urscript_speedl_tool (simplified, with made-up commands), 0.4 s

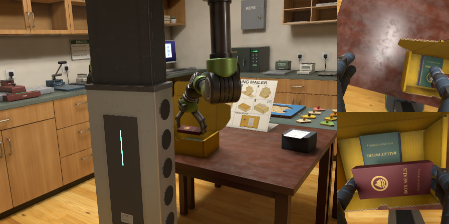R 87 394 1414, 9 99 13, 85 -1 -53, 113, tips 0 -65 145, 12 65 147, -12 65 146. L -82 248 1558, 17 92 35, 90 0 -44, 123, tips 0 71 145, 12 -70 147, -12 -69 147. Base. Camera 501, -1 21 98, 100 4 0

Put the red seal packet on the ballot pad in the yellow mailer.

right: speedl(in_tool([0.003, -0.019, 0.113, 0.00, 0.00, 0.00]), a=5)
right: rq_move(57)
right: set_thumb([0.000, 0.000, 0.000])
right: set_index([0.000, 0.000, 0.000])
right: set_middle([0.000, 0.000, 0.000])
left: speedl(in_tool([0.001, -0.001, 0.001, 0.00, 0.00, 0.00]), a=5)
left: rq_move(6)
left: set_thumb([0.000, 0.000, 0.000])
left: set_index([0.000, 0.000, 0.000])
left: set_middle([0.000, 0.000, 0.000])
set_base([0.000, 0.000, 0.000])
